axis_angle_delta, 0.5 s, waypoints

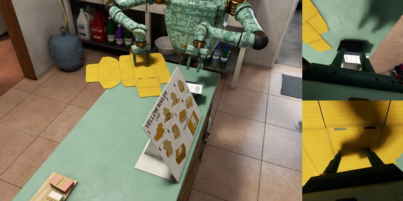R 352 -243 22, 4 4 -100, -67 74 0, 76. L 446 109 124, 41 -4 -91, 7 100 -1, 46. Base. Camera 1687 355 950, -71 -28 -65, -38 93 1

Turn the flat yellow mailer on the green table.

right position: 6.9 1.9 -0.2; rotation: 0.01 0.05 -1.00 10.4; gripper: 6.4
left position: 4.5 -10.1 0.1; rotation: -0.03 -0.09 -1.00 22.5; gripper: 3.3
base: 0.0 0.0 0.0
